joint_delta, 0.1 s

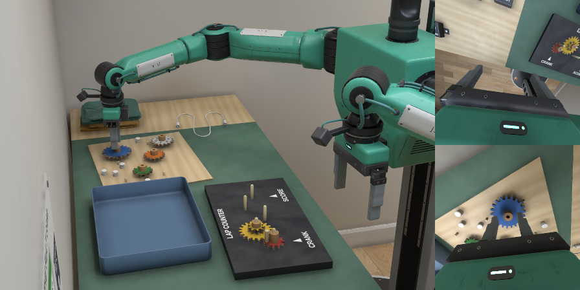R joints 88 46 -94 64 -89 84 -144, 721 -430 853, 0 0 -100, -30 -95 0, 43. L joints 116 81 -92 121 106 -108 42, 420 425 1058, 0 0 -100, 0 -100 0, 110. Torso joints 552. Base. Camera 982 1292 1630, -29 -86 -42, -95 33 -1

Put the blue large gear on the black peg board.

R487497499494496487498500 L500500500500500500500500 B500500500
